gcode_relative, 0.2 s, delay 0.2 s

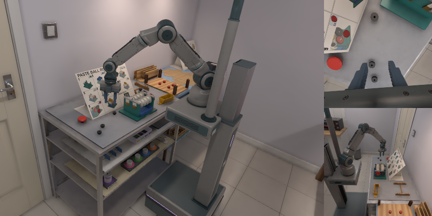R 455 389 164, 0 0 -100, -86 -51 0, 41. Base. Camera -427 1211 804, 47 -74 -48, -80 -58 12

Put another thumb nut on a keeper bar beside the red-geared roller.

G91 G1 X-1.9 Y16.5 Z-30.2 A0.2 B0.1 C13.3 S41.3
